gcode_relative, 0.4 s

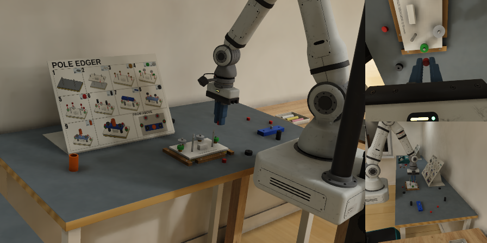R 411 63 100, 0 -1 -100, 100 -10 0, 13. Base. Camera -563 1263 614, 65 -68 -33, -70 -71 8

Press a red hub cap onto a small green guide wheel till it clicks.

G91 G1 X6.7 Y94.2 Z11.9 A0.0 B0.0 C0.0 S0.0
